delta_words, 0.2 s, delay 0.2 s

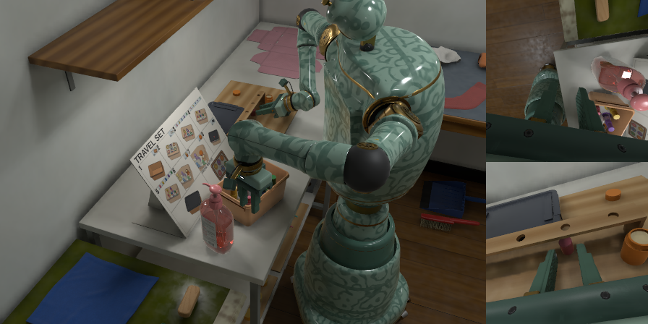R 55 1078 1658, -83 44 34, 38 0 92, 29. L 3 862 894, 1 100 0, -72 1 69, 28. Base. Camera 1898, -1 63 78, 100 2 0

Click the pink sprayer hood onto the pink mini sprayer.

R left 25 down 13 away 9 tipaway 0 close 2 L right 0 B500500500
